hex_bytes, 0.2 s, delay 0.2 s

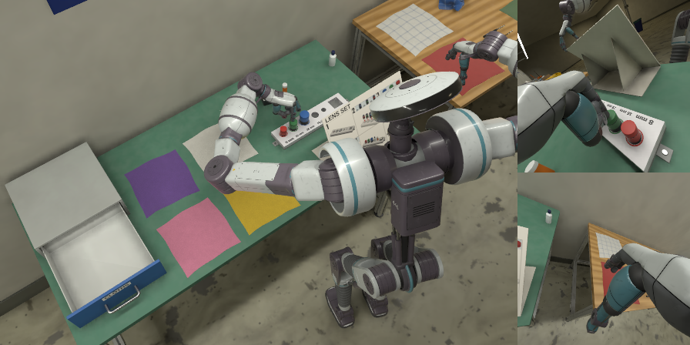R 745 1461 1403, 0 100 0, -14 0 99, 119, tips 21 -14 152, 30 130 154, 6 130 155. L 70 1655 1326, 29 95 -9, -96 30 1, 0, tips 29 -55 100, 26 -59 153, 8 -55 93. Base. Camera 1742, -4 85 53, 100 5 0

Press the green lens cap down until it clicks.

800800800800800800000800800800800800800800800800800800800800800800FFF800800800800800800800800800800800800
